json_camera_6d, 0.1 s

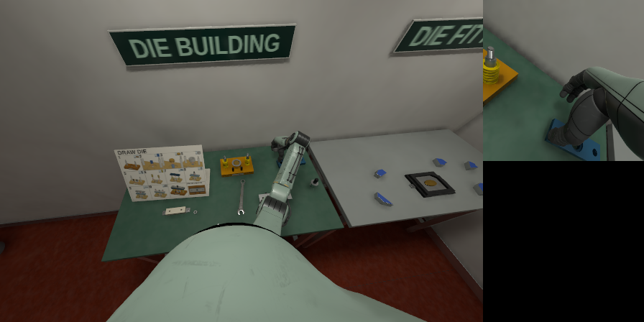R 214 -42 970, -2 62 79, -17 -78 60, 73, tips 19 10 149, 31 102 150, 8 102 150, -14 48 80. Base. Head -6 52. Camera 846, 0 -61 -79
{"arm": {"position": [0.214, -0.042, 0.970], "rotation": [-0.986, 0.120, -0.120, -0.168, -0.779, 0.604], "gripper": 0.073, "thumb": [0.019, 0.010, 0.149], "index": [0.031, 0.102, 0.150], "middle": [0.008, 0.102, 0.150], "ring": [-0.014, 0.048, 0.080]}, "base": [0.000, 0.000, 0.000], "head": [-0.101, 0.909]}

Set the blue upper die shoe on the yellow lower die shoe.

{"arm": {"position": [0.261, -0.034, 0.989], "rotation": [-0.985, 0.132, -0.111, -0.173, -0.778, 0.604], "gripper": 0.073, "thumb": [0.020, 0.010, 0.149], "index": [0.031, 0.102, 0.150], "middle": [0.008, 0.102, 0.150], "ring": [-0.014, 0.049, 0.079]}, "base": [0.000, 0.000, 0.000], "head": [-0.101, 0.909]}
